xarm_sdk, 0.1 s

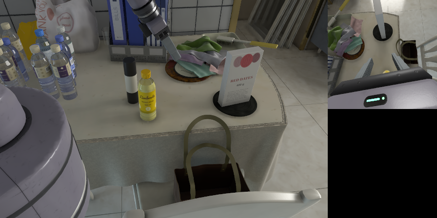R 576 -46 1050, 42 -26 -87, -54 -84 -1, 66. Camera -29 -483 1450, 59 46 -66, 61 -79 0
arm.set_servo_cartesian([576.0, -46.4, 1049.7, -179.4, -29.3, -32.9])
arm.set_gripper_position(509)

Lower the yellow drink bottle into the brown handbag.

arm.set_servo_cartesian([531.9, -10.6, 1047.1, -179.6, -25.5, -31.3])
